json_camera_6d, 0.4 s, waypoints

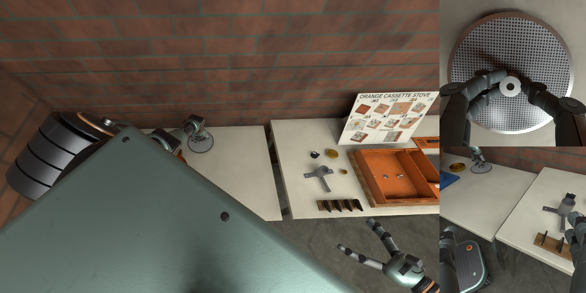R 473 305 560, -44 -44 78, 86 -47 22, 126, tips 0 -75 146, 12 74 147, -12 74 147. L -121 -44 1041, -1 33 94, 100 -3 3, 15, tips 0 16 145, 12 -15 146, -12 -18 147. Base. Camera 916, 0 -49 -87
{"right": {"position": [0.473, 0.305, 0.560], "rotation": [-0.268, -0.767, -0.584, 0.856, -0.467, 0.221], "gripper": 0.126, "thumb": [0.000, -0.075, 0.146], "index": [0.012, 0.074, 0.147], "middle": [-0.012, 0.074, 0.147]}, "left": {"position": [-0.121, -0.044, 1.041], "rotation": [-0.041, -0.944, 0.327, 0.999, -0.034, 0.026], "gripper": 0.015, "thumb": [0.000, 0.016, 0.145], "index": [0.012, -0.015, 0.146], "middle": [-0.012, -0.018, 0.147]}, "base": [0.000, 0.000, 0.000]}

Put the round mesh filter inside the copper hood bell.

{"right": {"position": [0.473, 0.305, 0.559], "rotation": [-0.269, -0.766, -0.584, 0.856, -0.468, 0.220], "gripper": 0.126, "thumb": [0.000, -0.075, 0.146], "index": [0.012, 0.074, 0.147], "middle": [-0.012, 0.074, 0.147]}, "left": {"position": [-0.121, -0.047, 1.037], "rotation": [-0.041, -0.945, 0.326, 0.999, -0.035, 0.025], "gripper": 0.000, "thumb": [0.000, 0.000, 0.138], "index": [0.012, -0.005, 0.143], "middle": [-0.012, -0.004, 0.142]}, "base": [0.000, 0.000, 0.000]}
